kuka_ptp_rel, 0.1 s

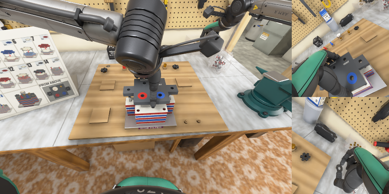R joints 110 41 -105 67 -91 54 -157, 683 -253 145, 3 0 -100, 99 11 3, 9, tips 18 29 107, 18 63 108, 6 45 65, -10 42 58, -21 41 53. L joints 123 30 -97 131 76 -88 109, 366 2 156, 3 -6 -100, -99 -11 -2, 96, tips 15 12 123, 22 -105 125, 4 -103 125, -13 -103 121, -27 -97 106. Torso joints 295. Base. Head 3 44. Camera 114 4 398, 67 4 -75, 5 -100 0

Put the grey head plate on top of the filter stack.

R: PTP_REL {A1 0.07, A2 0.10, A3 0.00, A4 0.18, A5 -0.06, A6 0.03, A7 0.09}
R: GRIP(0.0)
L: PTP_REL {A1 0.04, A2 0.00, A3 0.05, A4 0.07, A5 0.04, A6 -0.05, A7 0.06}
L: GRIP(86.7)
